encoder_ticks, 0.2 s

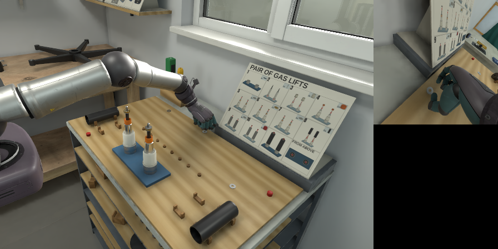R joints 5 79 33 42 101 -63 -69, 794 -21 36, 16 5 -99, 34 -94 0, 15, tips 17 26 107, 17 68 107, 6 44 74, -10 40 66, -21 39 59. Torso joints 718. Base. Camera 101 -680 629, 57 64 -52, 77 -64 5
2108,2944,2424,2529,3203,1336,1264,15,17,26,107,17,68,107,6,44,74,-10,40,66,-21,39,59,718,0,0,2048

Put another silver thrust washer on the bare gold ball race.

2108,2948,2425,2525,3203,1339,1267,15,17,26,107,17,68,107,6,44,74,-10,40,65,-21,39,60,718,0,0,2048
